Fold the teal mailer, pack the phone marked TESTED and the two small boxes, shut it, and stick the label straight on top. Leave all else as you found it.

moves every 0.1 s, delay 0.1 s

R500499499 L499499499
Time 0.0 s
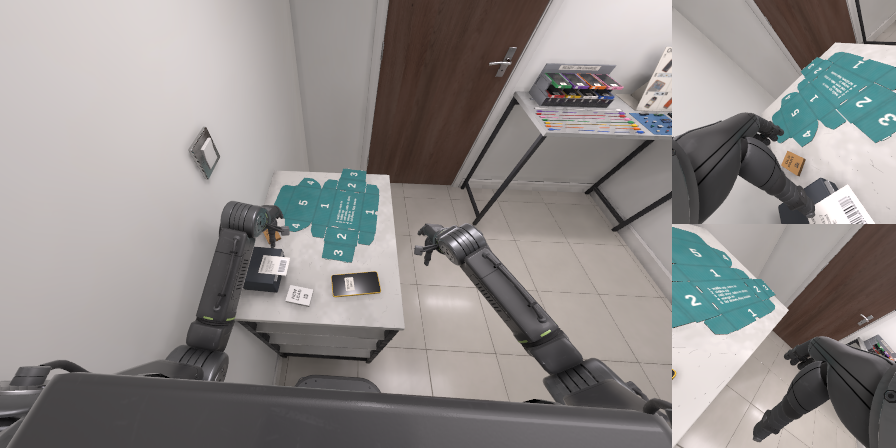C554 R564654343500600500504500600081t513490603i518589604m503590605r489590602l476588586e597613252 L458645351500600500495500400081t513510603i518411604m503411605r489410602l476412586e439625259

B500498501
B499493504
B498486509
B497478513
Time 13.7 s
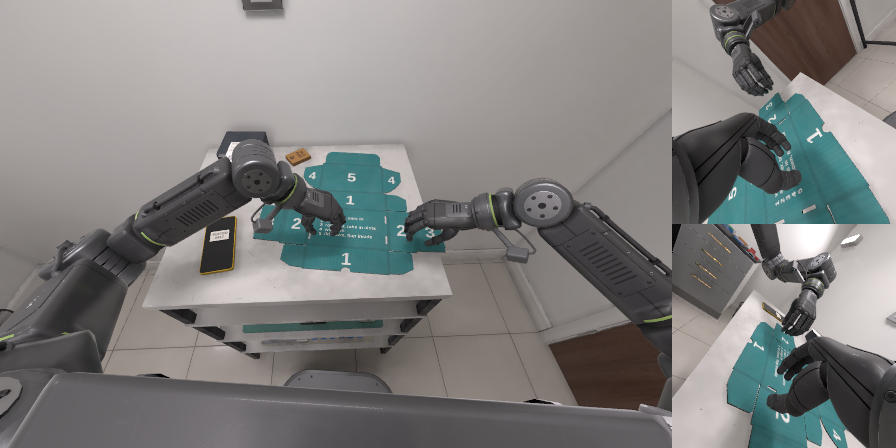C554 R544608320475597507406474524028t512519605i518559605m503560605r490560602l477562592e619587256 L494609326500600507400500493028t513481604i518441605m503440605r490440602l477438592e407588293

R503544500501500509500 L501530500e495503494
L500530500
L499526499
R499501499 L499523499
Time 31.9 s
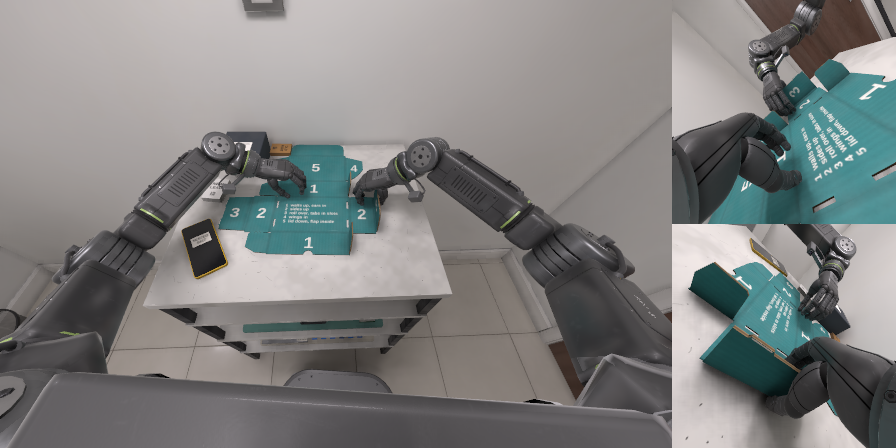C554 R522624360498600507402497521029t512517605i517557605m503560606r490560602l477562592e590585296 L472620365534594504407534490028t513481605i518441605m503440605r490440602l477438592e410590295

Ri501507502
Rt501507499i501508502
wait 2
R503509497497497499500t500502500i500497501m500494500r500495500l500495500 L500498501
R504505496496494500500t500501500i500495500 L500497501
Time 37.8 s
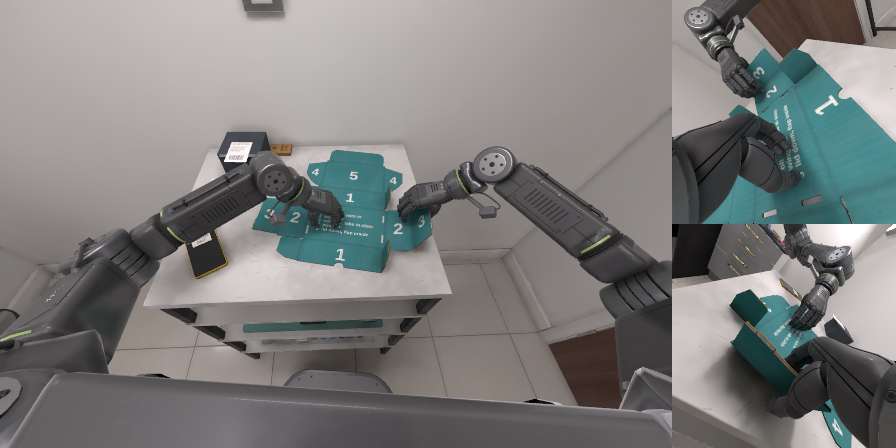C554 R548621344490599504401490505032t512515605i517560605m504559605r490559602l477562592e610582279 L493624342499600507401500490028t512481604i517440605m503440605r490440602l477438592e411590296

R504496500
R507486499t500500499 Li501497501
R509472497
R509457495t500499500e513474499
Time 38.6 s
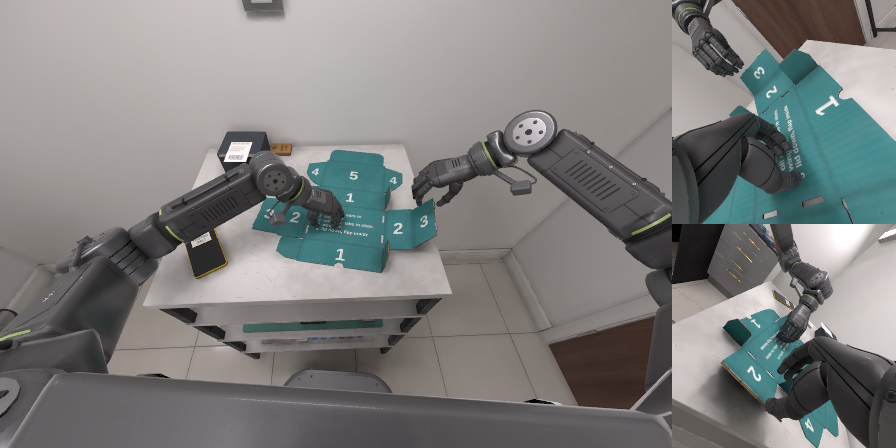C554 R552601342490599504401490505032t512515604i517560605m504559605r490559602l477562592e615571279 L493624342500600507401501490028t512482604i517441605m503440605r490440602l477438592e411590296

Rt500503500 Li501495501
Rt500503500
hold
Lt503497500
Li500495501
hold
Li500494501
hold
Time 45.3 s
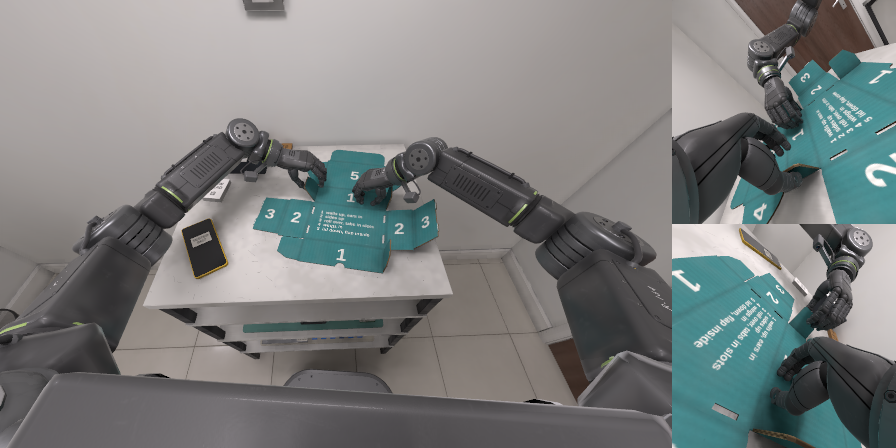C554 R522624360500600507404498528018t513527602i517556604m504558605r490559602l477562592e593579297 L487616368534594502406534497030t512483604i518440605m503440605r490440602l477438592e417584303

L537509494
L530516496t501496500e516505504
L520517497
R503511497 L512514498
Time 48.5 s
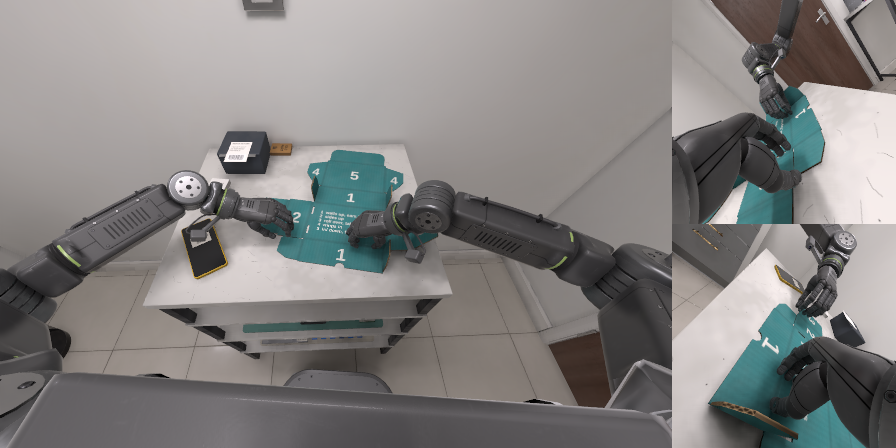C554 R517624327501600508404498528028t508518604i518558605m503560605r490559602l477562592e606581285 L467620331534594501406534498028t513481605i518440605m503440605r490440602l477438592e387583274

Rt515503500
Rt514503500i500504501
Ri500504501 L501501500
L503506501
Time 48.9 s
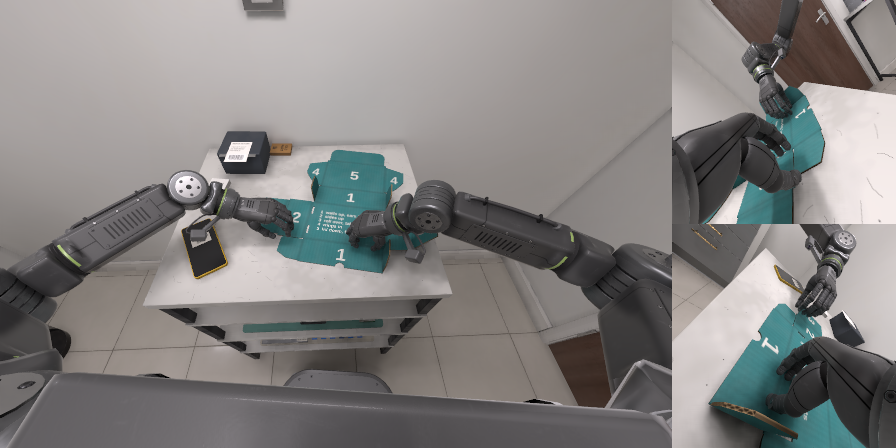C554 R517624326501600508404499528028t515519604i518558606m503560605r490559602l477562592e606581285 L467620331534594501406534498028t513481605i518440605m503440605r490440602l477438592e387583274

R501514498i500505501 L506511501
Rt507502500 L510511501499500500500
Rt505502500 L513506499
Rt502501501 L514502498
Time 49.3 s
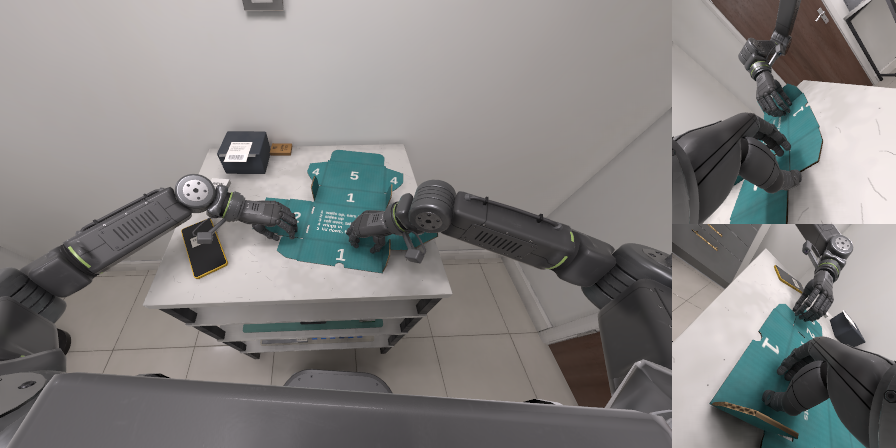C554 R517624326501600507404499528027t520520604i517559606m503560605r490559602l477562592e606581285 L469623332534594501406534497027t513480604i518440605m503440605r490440602l477438592e388585275

Rt500501501 L514501498
Rt499500501 L511502498
Rt498500501 L508502499
Rt497500500i501505500 L506499500t502493500
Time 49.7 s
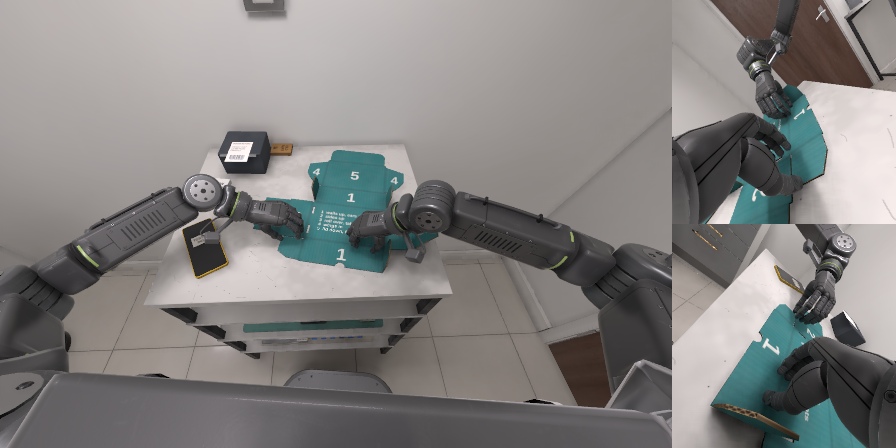C554 R518624326501600507404499528028t518520605i517560606m503560605r490559602l477562592e606581286 L473622332533594501406533497034t511487605i518440605m503440605r490440602l477438592e390585277

Rt497500500i502504500 L505494500t503491500
Rt496500500 L506487500t504488499
Rt495500501 L509481499t504486499
Rt493500501i501503501 L514478498t504483498
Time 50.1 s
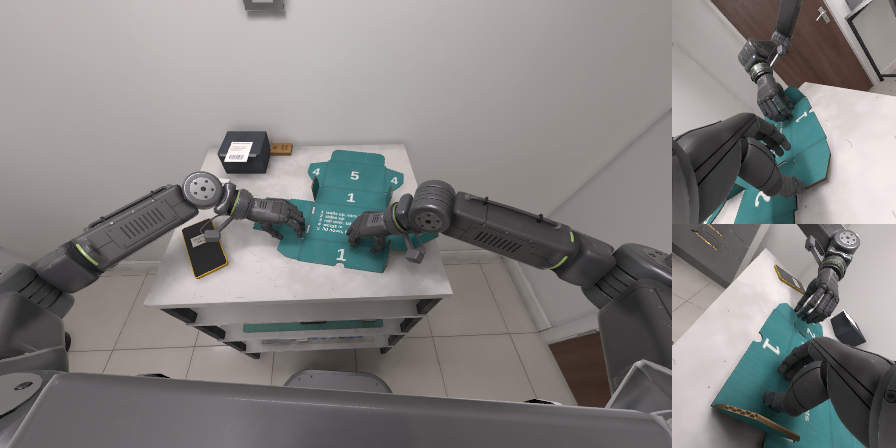C554 R518624326501600507404499529028t518519604i518561605m503560605r490559602l477562592e606581285 L474620331534594500406534497038t511490605i518440605m503440605r490440602l477438592e390585277

Rt492500501i501502501 L516479497t504481498
L500485500t505479497
Rt492501500 L481494504t506477496
Rt491501500i501501500 L473514505t506479496e490496487
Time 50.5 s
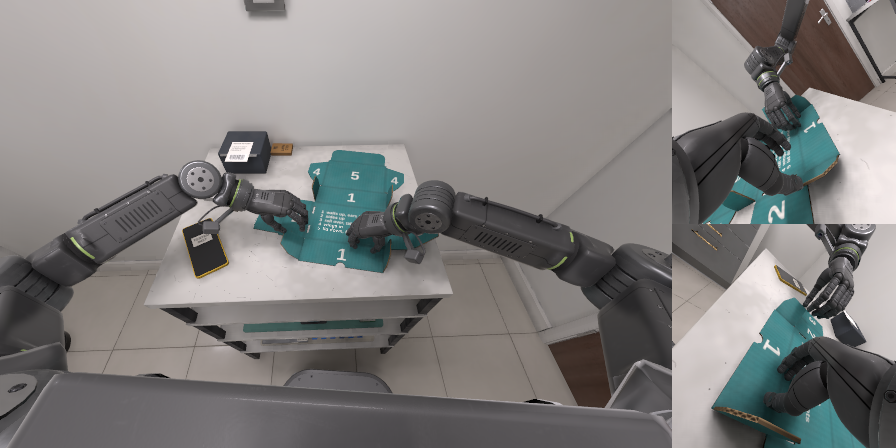C554 R517624326501600507404499529029t517519605i518562606m503560605r490559602l477562592e606581286 L475613331533594501406533498029t512482605i518440605m503440605r490440602l477438592e390583279

Rt490500500i501500500 L476530505t501497499e494502488
Rt489499500i501499500 L486529503t498508502
Rt489499500i500498500 Lt497511503
Rt488499500i500497500 Lt498509502
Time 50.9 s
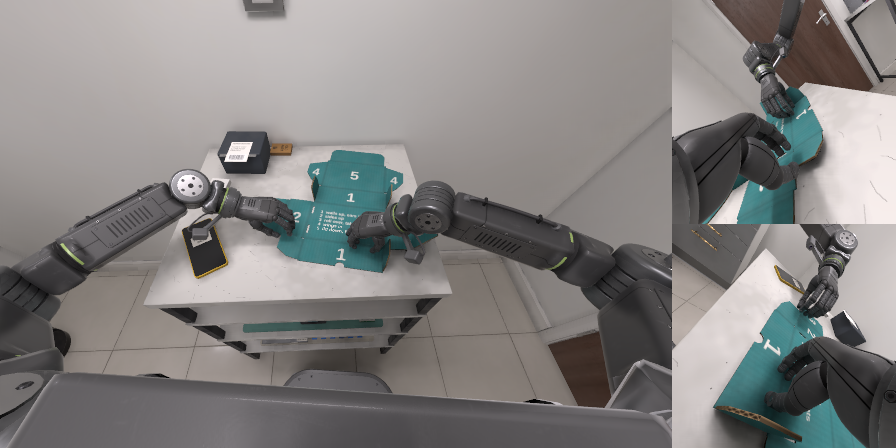C554 R517624326501600507404499529029t516520605i518562605m503560605r490559602l477562592e606582286 L468621332535594500406535497022t514474603i518440605m503440605r490440602l477438592e388583275

hold
Rt488499499i500497500 L501501502
Rt487499499i501496500
Rt487499499 L502502502
Rt488499499i501496500 L505505501
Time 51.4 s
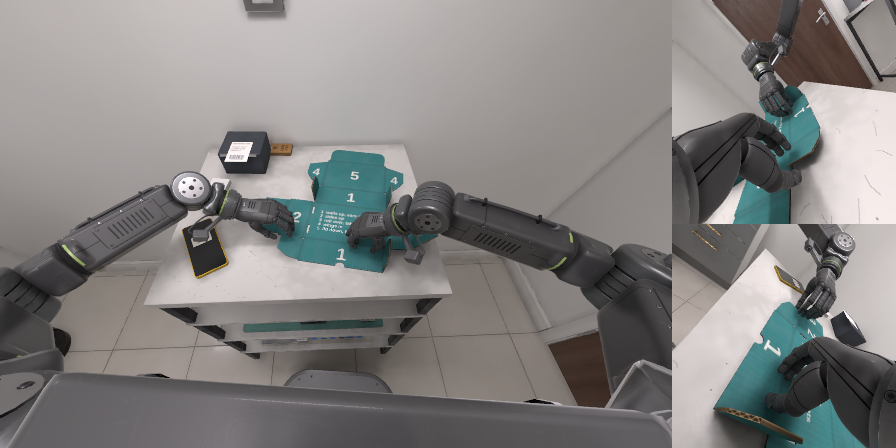C554 R517624326501600507404499529029t514519604i518561605m503560605r490559602l477562592e606582286 L468622332534594501406534497028t513481605i518440605m503440605r490440602l477438592e388583275

L510506499
L515505498
Rt498498501 L518497498
Rt501498501i499497501 L521486498
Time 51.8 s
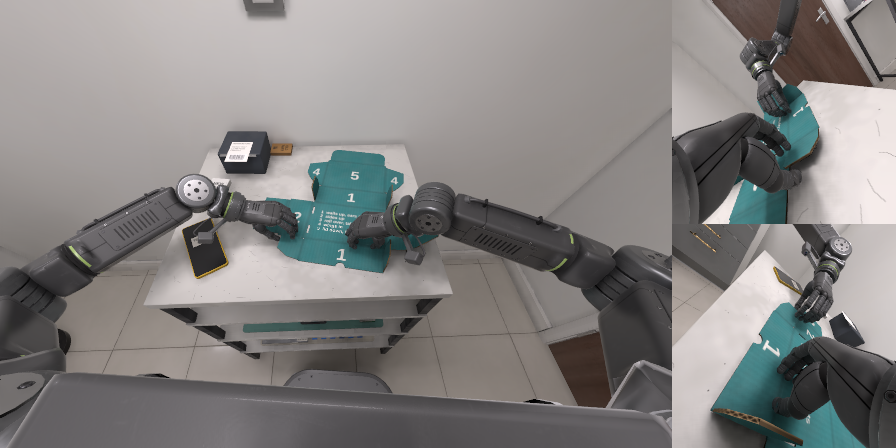C554 R517624326499600507404497529028t505519603i518560605m503560605r490559602l477562592e606582285 L470623332534594500406534497028t513481605i518440605m503440605r490440602l477438592e389585276

Rt503498501 L525478497
Rt505498501 L531476495
Rt507498501 L537481494
Rt508499501 L541491494t500498500
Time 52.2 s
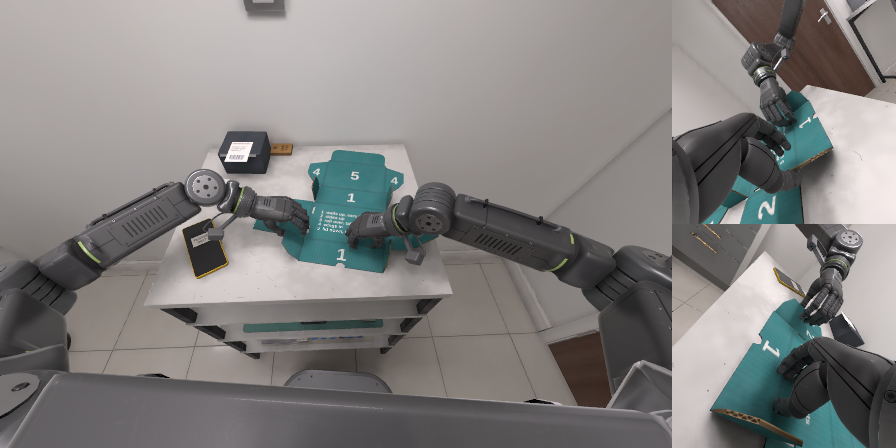C554 R517624326499600508404497528028t504519604i518559605m503560605r490559602l477562592e607582285 L478617331534594500406534497030t513483605i518440605m503440605r490440602l477438592e391585279

Rt510499501 L539503495
Rt511499501 L533513495t500497499
Rt511499501 L524517497t500496499
Rt512499501i498497500 L516517498
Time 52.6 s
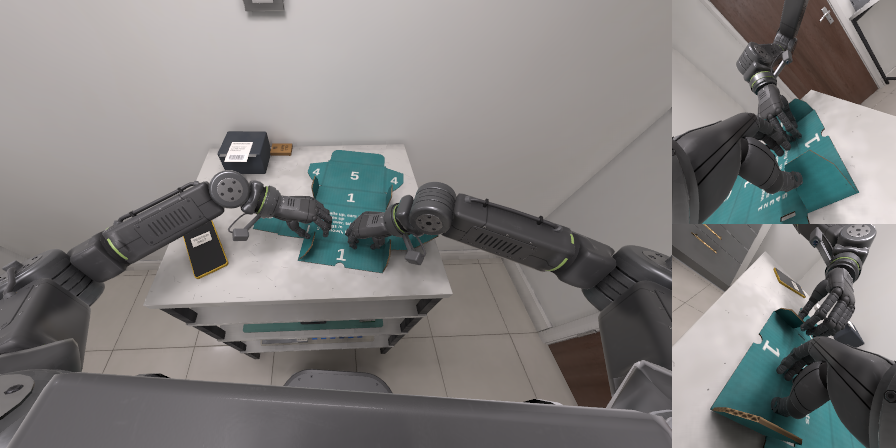C554 R517624326499600508404497528029t507519604i518560606m503560605r490559602l477562592e606582285 L490616329534594500406534497030t512483605i518440605m503440605r490440602l477438592e397588284

R500507507 L509512499t500497500
R493496517t511499501i498497499 L505507500
R484490529t510500501 L501494501
R476490538t504503500i500501500 L498476500e495487504
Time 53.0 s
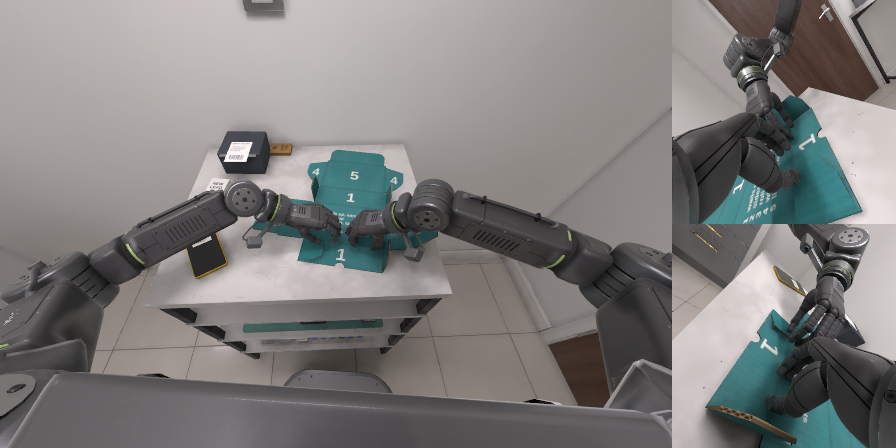C554 R516624328501600507404499528030t516516605i517557606m503560605r490559602l477562592e605581286 L494621328534594500406534497026t512479604i518440605m503440605r490440602l477438592e399591285

R475494536t496502500i501502500 L488463500t500501500
R480502528t493501499i501502500 L474460501
R487510518 L462470509t500502500
R494518509 L453486520500502500500
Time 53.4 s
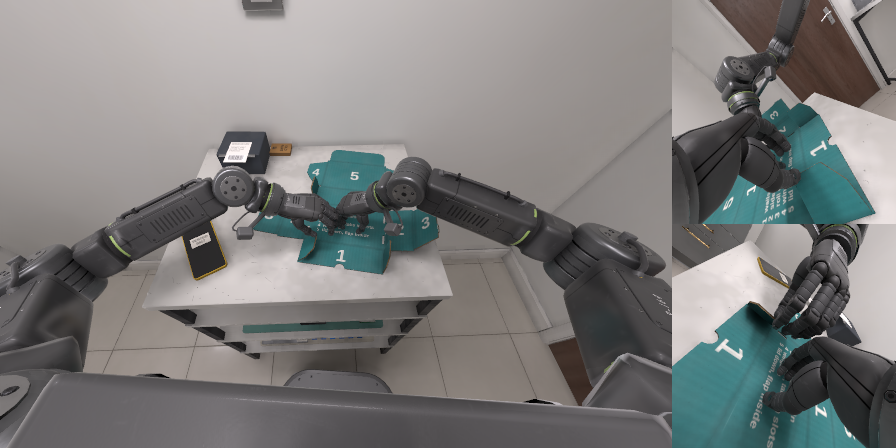C554 R508622339501600506404499528028t516519605i517559605m503560605r490559602l477562592e595581294 L491611328534594500406534497026t512479604i518440605m503440605r490440602l477438592e396585284

R498518504t498500500 L449499530500503500500
L447506534500503500500
R501514501 L447511536500503500500
Ri500501501 L447516537
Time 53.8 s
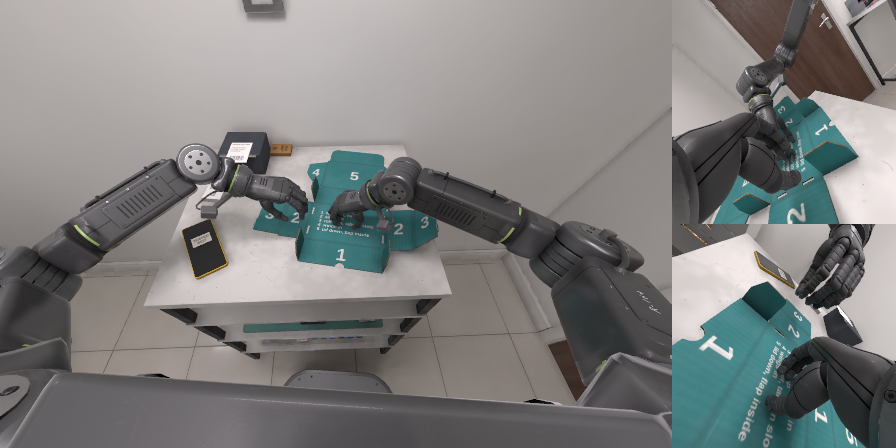C554 R507625343501600507404499529029t514518604i517559605m503560605r490559602l477562592e592583296 L474608337534594500406534500028t512481604i518440605m503440605r490440602l477438592e392582283

Rt498502501 L449524535500502500500
Ri500502501 L452532532e506500509
Rt497504501 L463531524e505497509
Rt497504500i501503501 L478521514e502496507
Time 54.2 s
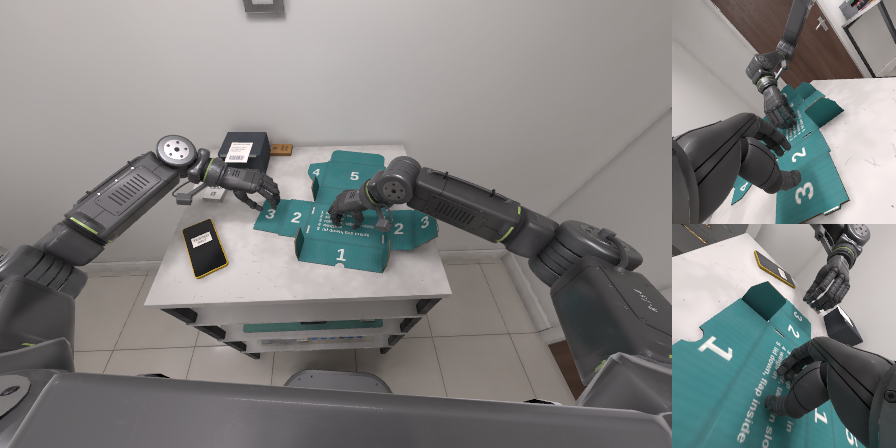C554 R506624343501600507404499529029t514517605i517558605m503560605r490559602l477562592e592583297 L456615348535594499406535502028t512481604i518440605m503440605r490440602l477438592e393583284

Ri501504501
R502515500
Rt496505500
Ri500505501
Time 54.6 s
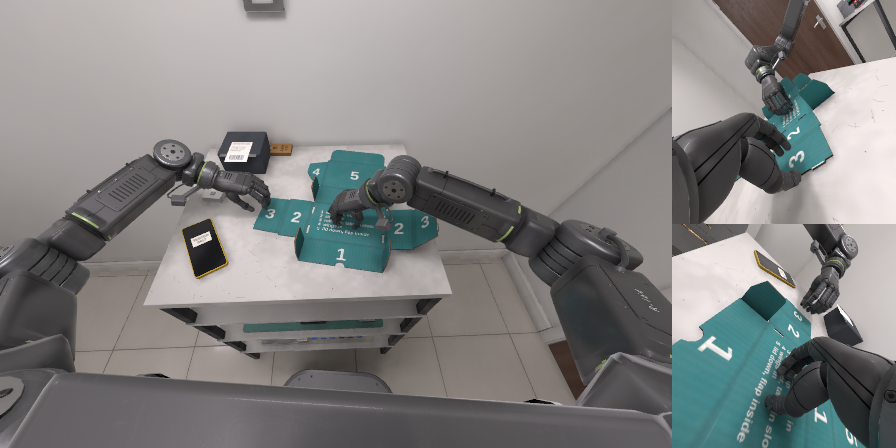C554 R507624343502600507404499529029t514517605i518558605m503560605r490559602l477562592e592583297 L450620352535594499406535502028t512481604i518440605m503440605r490440602l477438592e394582286

hold
Rt495505500
Rt495505499 L500501502
hold
Rt495505499i501505500
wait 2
Ri501505501
Rt494505500
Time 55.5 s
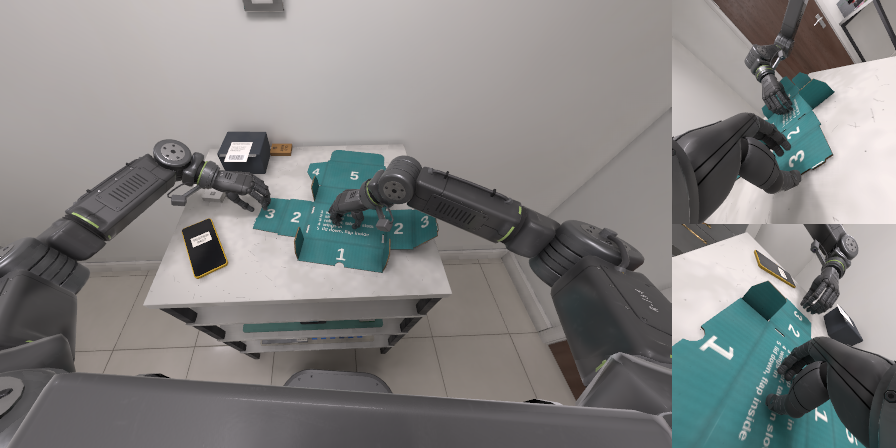C554 R507624343502600507404500529029t514519604i518560605m503560605r490559602l477562592e592583297 L450620352534594499406534502028t512481604i518440605m503440605r490440602l477438592e394582286

L501503502
L503509502
L505514502500501501500
L509513501
Rt494506499i501504501 L512508500
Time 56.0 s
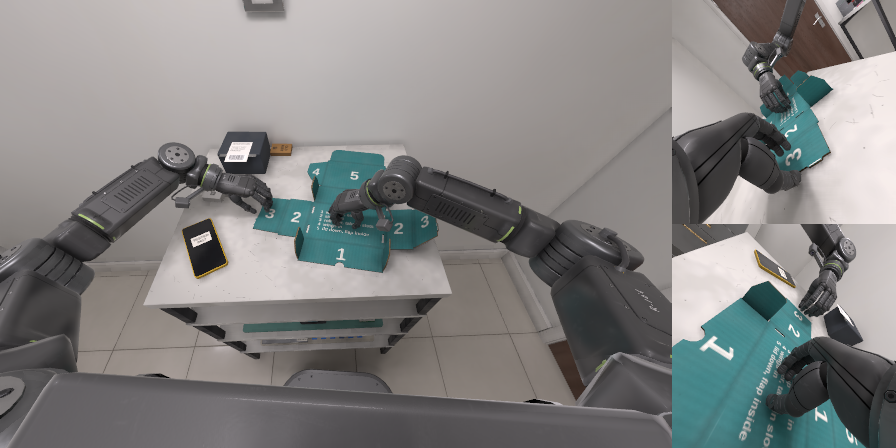C554 R507624343502600507404500529029t513519605i518560605m503560605r490559602l477562592e592583297 L451623352534594499406534503028t512481604i518440605m503440605r490440602l477438592e394583286

L513503500
L512503500
L510503500
Rt494506499 L507503501t501497500
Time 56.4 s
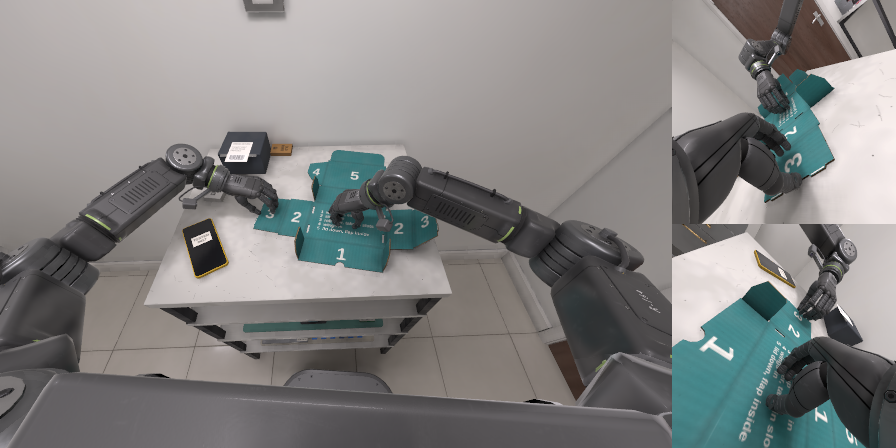C554 R507624343502600507404500529029t513518605i518560605m503560605r490559602l477562592e592583297 L455623352533594499406533503031t511484604i518440605m503440605r490440602l477438592e396583287

Ri500503501 L505500501499500499500
Rt494507499 L504495502t503494500
Ri500502501 L504488501t503492500
L505480501t503490500
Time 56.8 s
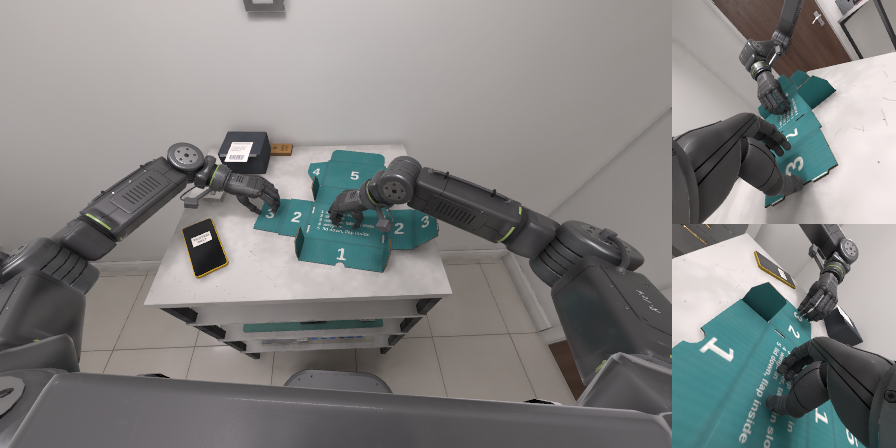C554 R507624342501600507404499529030t512518605i518561605m503560605r490559602l477562592e592583297 L456622351533594499406533503035t511488605i518440605m503440605r490440602l477438592e396583287

Rt495508498 L508476500t503488499
Rt495509498i500502501 L511476500t503486499
L516478499t504485498
L520482498t504484498
